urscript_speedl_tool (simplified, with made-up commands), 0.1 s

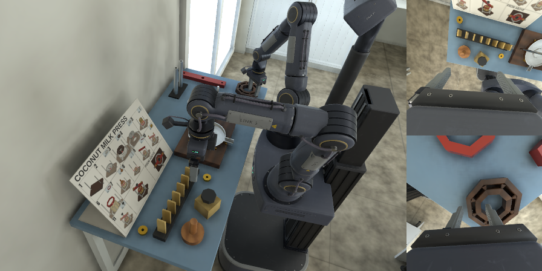R 339 966 1299, 0 100 0, -47 0 88, 52. L 30 675 550, 0 100 0, 19 0 98, 110. Base. Camera 1005, 5 72 70, 100 -7 0

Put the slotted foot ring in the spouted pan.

right: speedl(in_tool([0.000, -0.002, 0.071, 0.00, 0.00, 0.00]), a=5)
right: rq_move(133)
left: speedl(in_tool([0.000, 0.000, 0.000, 0.00, 0.00, 0.00]), a=5)
left: rq_move(0)
set_base([0.000, 0.000, 0.00])
